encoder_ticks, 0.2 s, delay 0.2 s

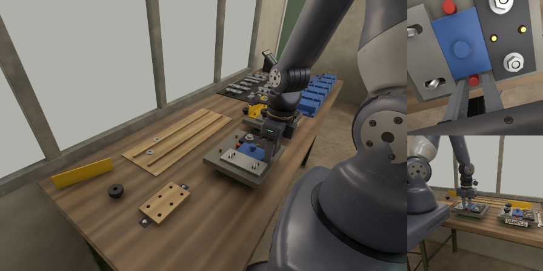R joints 35 33 128 1 19 -35, 269 -146 74, 0 1 -100, -2 -100 -1, 22. Torso joints 535. Base. Camera 157 352 438, 48 -69 -54, -81 -58 2
2448,2427,3503,2058,2264,1649,22,535,0,0,2048

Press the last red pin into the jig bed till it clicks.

2444,2398,3494,2057,2300,1655,22,535,0,0,2048
